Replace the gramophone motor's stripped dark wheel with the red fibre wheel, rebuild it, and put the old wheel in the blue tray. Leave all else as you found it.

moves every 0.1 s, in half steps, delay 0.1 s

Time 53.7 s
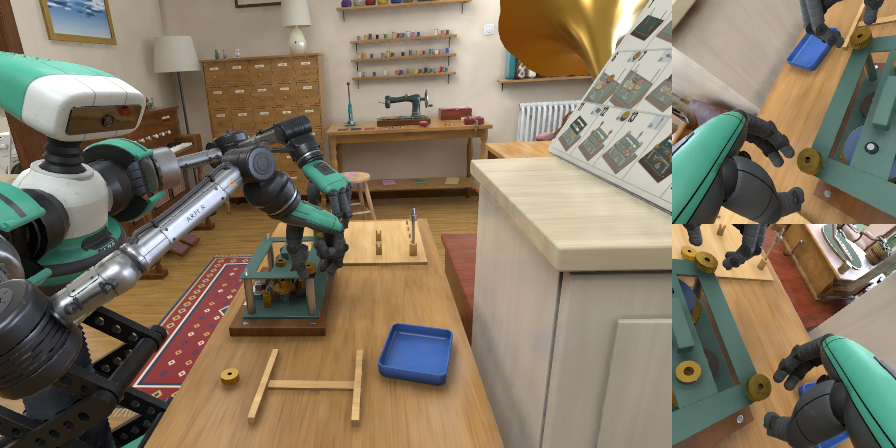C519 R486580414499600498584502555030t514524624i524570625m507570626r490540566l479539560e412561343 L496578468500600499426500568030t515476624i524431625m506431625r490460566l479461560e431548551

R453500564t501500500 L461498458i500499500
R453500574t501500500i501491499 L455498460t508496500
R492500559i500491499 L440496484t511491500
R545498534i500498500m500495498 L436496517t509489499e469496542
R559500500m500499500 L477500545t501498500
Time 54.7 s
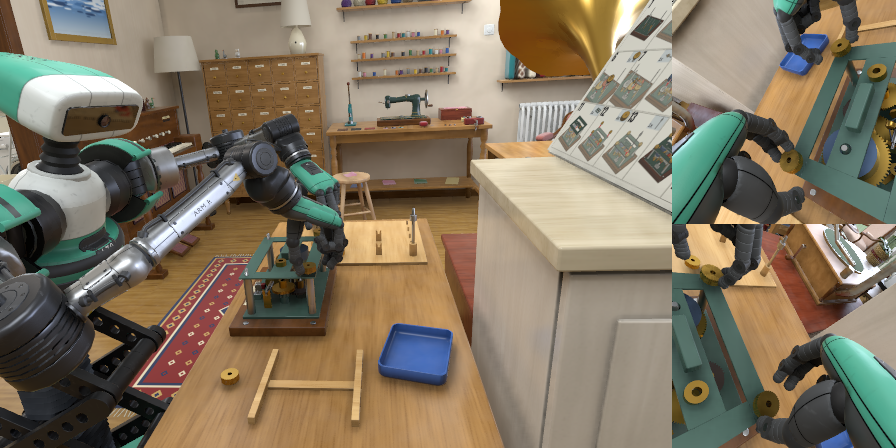C519 R491580418498600498584503554033t516521625i524570625m506570626r490540566l479539560e417561348 L491577472501600500427501568034t515476624i525424626m506429625r490460566l479461560e426549556

R479496482t499502499 L515498482i499504499
Li500501500m500499500
Rt501500500 Li500499500
hold
hold
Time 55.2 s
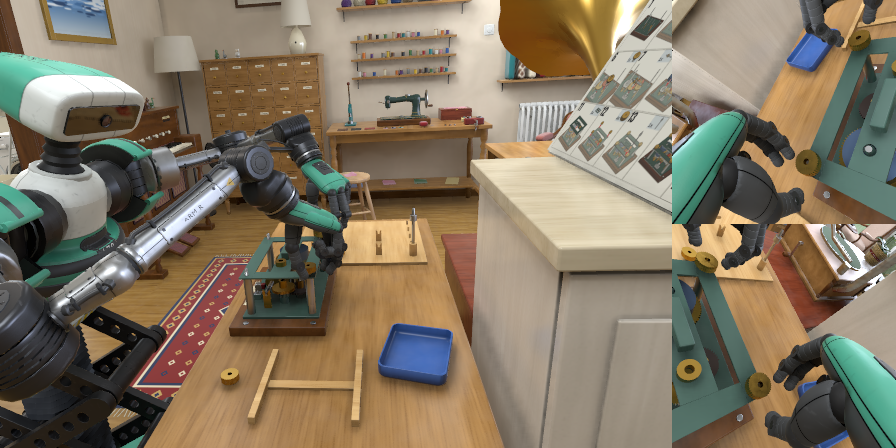C519 R488580415499600498584502555030t515524624i524570625m506570626r490540566l479539560e415561346 L494577470500600500426500568031t515476624i524431625m506430625r490460566l479461560e428549554

hold
R485498486 L512500484500502500500
R470498480500502500500 L519500469
R464500505502504499500e482494483 L500500460500504500500
R463502541501504502500 L471500461500504500500e507490489
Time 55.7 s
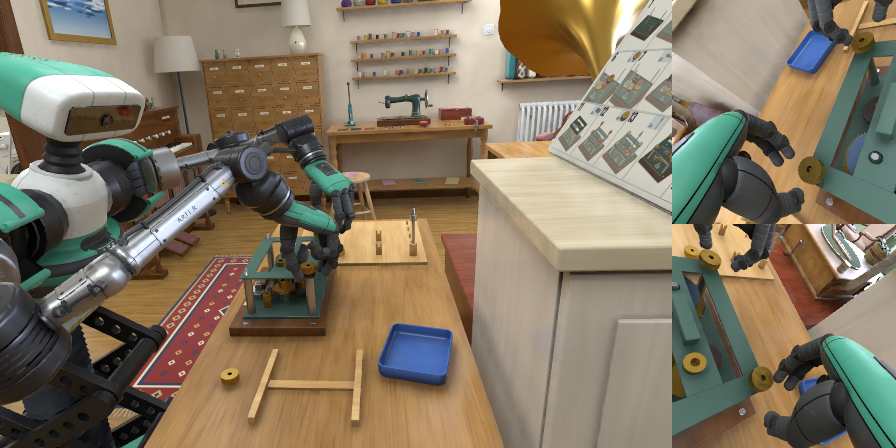C519 R485579413499600498584502554030t515524624i524570625m506570626r490540566l479539560e411560343 L496578466500600500427500568031t515476624i524430625m506430625r490460566l479461560e431549550

R457500567501502502500 L458498461500504500500
R453500576501500502500i501494499 L451498459498504501500
R494500559501502502500i501492499m501495498 L436496485498504501500t512492500
R546500531i500498500m500495498 L435496519500504500500t512488500
R558502498500504500500i501500500m500499499 L479500547500504500500t503496500
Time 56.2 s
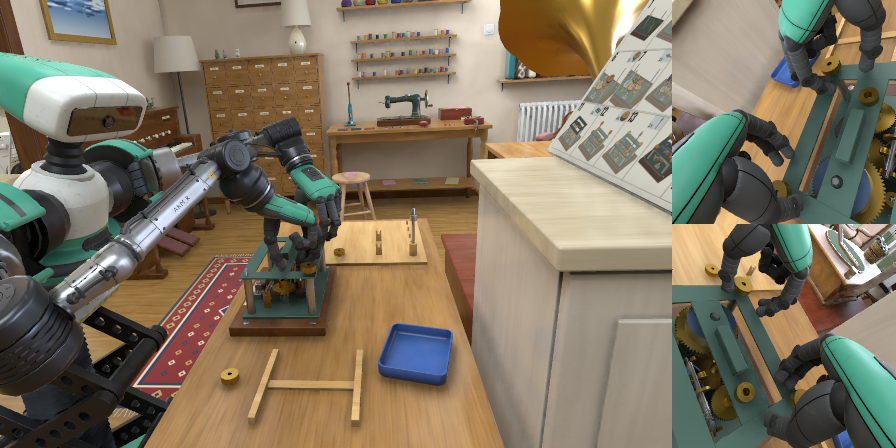C519 R481579426498600498586502550030t515524624i524569625m506570625r490540566l479539560e418560349 L484577460500600500430500571032t515477624i524430625m506430625r490460566l479461560e429548553

R541500470 L528502554t499500500
R532498450499504498500i500501500 L553500554500504500500
R530498444499504498500t495501500 L558500555
R500498441500504500500t493506499e468496466 L557502513501502502500m498510498e515496481
R458500455500504500500t495506499e452496455 L548504466501502502500i498510499m500503499e533490453
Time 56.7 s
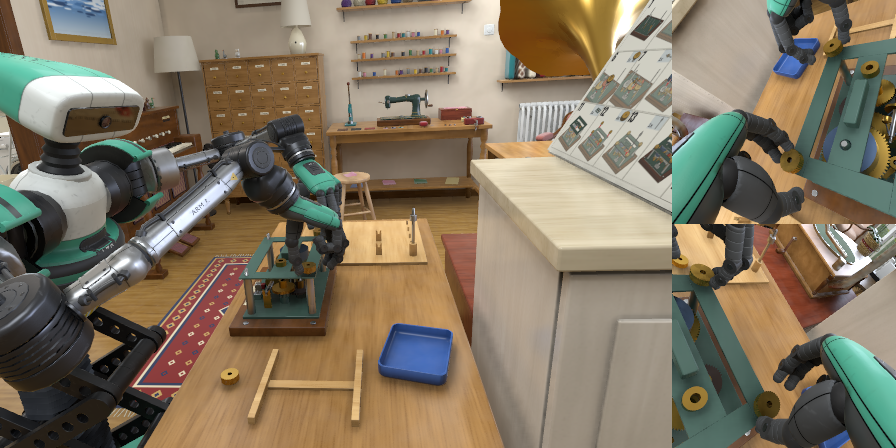C519 R490580417498600499588502548033t516521625i524570625m506569625r490540566l479539560e416560346 L491577472500600500432500574034t515476624i524425626m506429625r490460566l479461560e428550555

R445498493t499501500 L509498443500504500500i500503500m500501500
R455498538500504500500 L470496453501504497500m500499500
R461500567 L456498462i500499500
R460500578499500503500i501491499 L450498464498504501500t508497501
R498500559501500502500i500491499m501494499 L437498489498504501500t511491500
